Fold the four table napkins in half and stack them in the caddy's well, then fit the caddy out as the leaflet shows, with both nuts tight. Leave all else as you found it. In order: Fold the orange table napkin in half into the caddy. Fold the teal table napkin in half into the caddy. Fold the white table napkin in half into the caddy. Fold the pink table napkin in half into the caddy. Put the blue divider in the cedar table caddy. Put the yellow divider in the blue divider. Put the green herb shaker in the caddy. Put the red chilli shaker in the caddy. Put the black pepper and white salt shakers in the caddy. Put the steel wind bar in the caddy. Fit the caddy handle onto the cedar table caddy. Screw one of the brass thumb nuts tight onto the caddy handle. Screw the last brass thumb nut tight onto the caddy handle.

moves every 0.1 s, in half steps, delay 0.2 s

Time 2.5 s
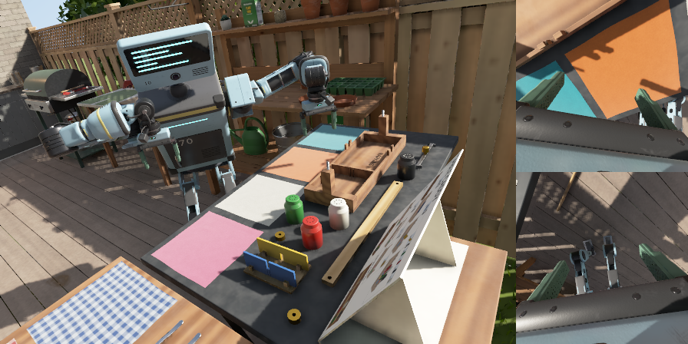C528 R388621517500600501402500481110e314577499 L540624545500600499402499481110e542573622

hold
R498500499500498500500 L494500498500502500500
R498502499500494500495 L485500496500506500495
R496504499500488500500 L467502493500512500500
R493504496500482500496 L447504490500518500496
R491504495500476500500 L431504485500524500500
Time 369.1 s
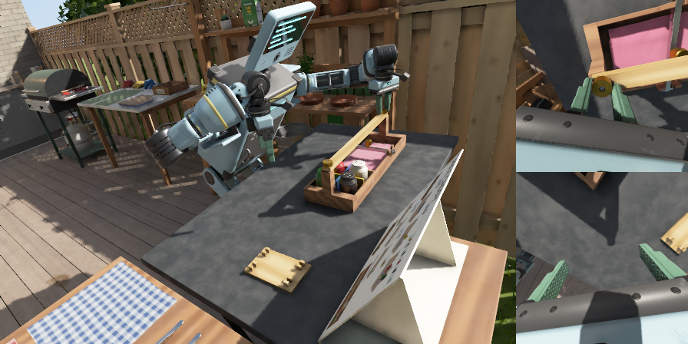C528 R489606472500600500520500402110e420581455 L607618558500600500410499456030e603597627

L500500500500500500497
hold
L500500500500500500497
L500500500500500500497
L500500500500500500497
L500500500500500500497
L500500500500500500497
L500500500500500500497
L500500500500500500497
L500500500500500500497
L500500500500516500497
L500500500500546500497
L500500500500570500497
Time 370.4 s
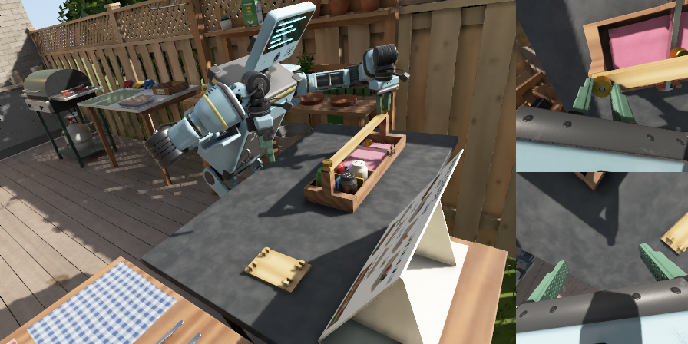C528 R489606472500600500520500402110e420581455 L607618558500600500410499457027e603597627

L500500500500580500497
L500500500500580500497
L500500500499582502497
L500500500499582502500
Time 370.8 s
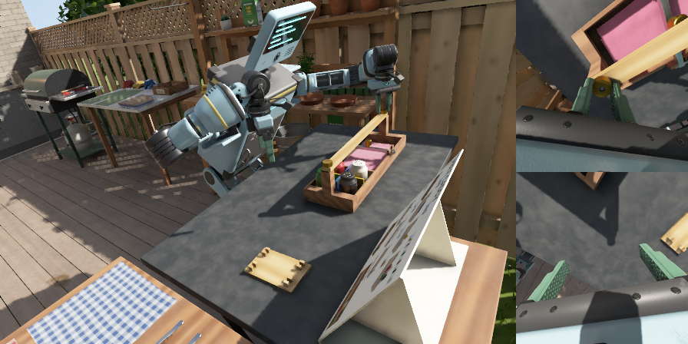C528 R489606472500600500520500402110e420581455 L607618558500600500400500506027e603597627

L500500500499580502500
L500500500500580500500
L500500500502582501500
L500500500502582501500
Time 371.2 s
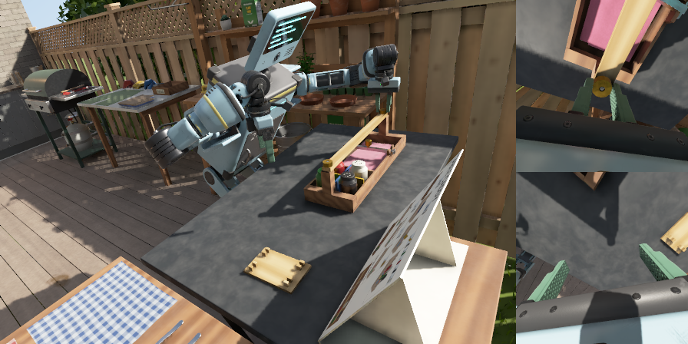C528 R489606472500600500520500402110e420581455 L607618558500600500421500561027e603597627

L500500500499580502500
L500500500499580502500
L500500500499580502500
L500500500500582500500
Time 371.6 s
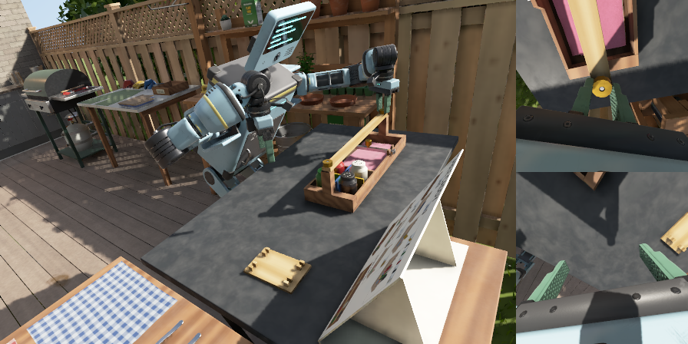C528 R489606472500600500520500402110e420581455 L607618558500600501463499593028e603596627

L500500500500580500500
L500500500500582500500
L500500500501582502500
L500500500500472500500
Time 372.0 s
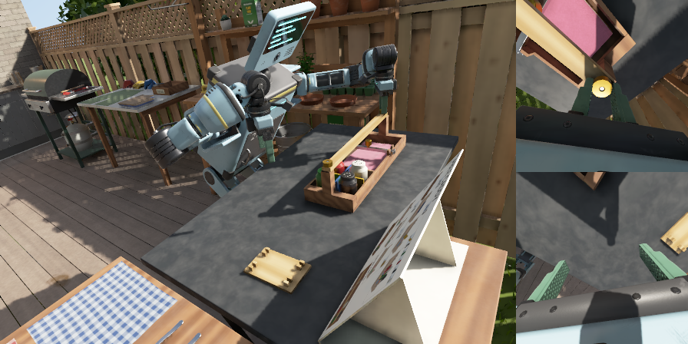C528 R489606472500600500520500402110e420581455 L607618558501600500521499598029e603597627

hold
L500500500501464498506
hold
L500500500500500500506
